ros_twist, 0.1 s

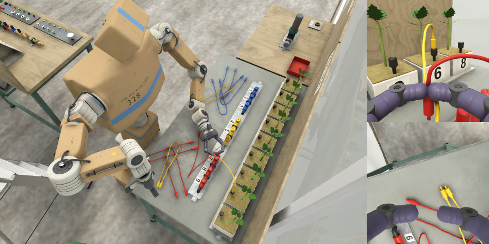R 356 -333 1040, 7 -1 -100, -94 34 -7, 18, tips 0 -18 130, 0 17 130. L 529 -9 962, 79 -61 -3, -61 -79 0, 0, tips 0 8 130, 0 -7 132. Base. Camera 637 -525 2083, -27 45 -85, 86 52 0

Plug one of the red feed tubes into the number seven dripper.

right_twist: {linear: {x: 0.000, y: 0.000, z: 0.000}, angular: {x: 0.00, y: 0.00, z: 0.00}}
right_gripper: {position: 0.018}
right_thumb: {thumb_x: 0.000, thumb_y: 0.000, thumb_z: 0.000}
right_index: {index_x: 0.000, index_y: 0.000, index_z: 0.000}
left_twist: {linear: {x: -0.008, y: 0.009, z: -0.028}, angular: {x: 0.00, y: 0.00, z: 0.00}}
left_gripper: {position: 0.000}
left_thumb: {thumb_x: 0.000, thumb_y: 0.000, thumb_z: 0.000}
left_index: {index_x: 0.000, index_y: 0.000, index_z: 0.000}
cmd_vel: {linear: {x: 0.000, y: 0.000}, angular: {z: 0.00}}
